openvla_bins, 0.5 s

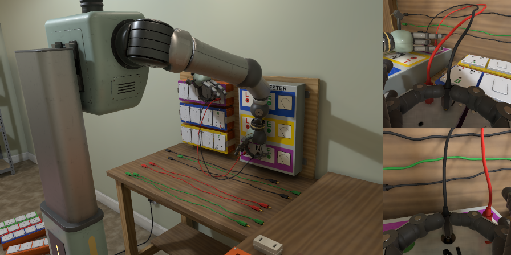R 276 133 1428, -2 90 45, -74 -31 59, 5, tips 0 -12 129, 23 79 144, 0 10 130, -23 79 144. L 92 -128 1524, 44 89 -6, -57 33 76, 5, tips 0 12 129, 23 -78 145, 0 -10 131, -23 -78 145. Base. Camera 626, -6 -96 -28

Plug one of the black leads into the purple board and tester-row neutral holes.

124 130 125 136 132 122 6 128 110 142 128 128 128 128 154 152 128 128 128 125 130 125 135 125 120 5 128 146 142 128 128 128 128 102 152 128 128 128 128 128 128
